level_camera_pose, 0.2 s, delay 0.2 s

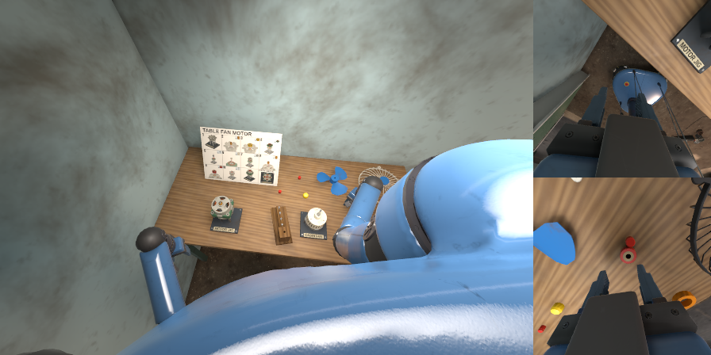R 427 902 396, -1 100 0, 65 1 -76, 52. L -342 808 152, 0 100 0, 93 0 37, 52. Base. Camera 1757, 0 84 54, 100 0 0
R607726349499600500565501424052 L414702288500600500593500537052 B500500500

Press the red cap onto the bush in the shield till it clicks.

R613728349500600500559500419052
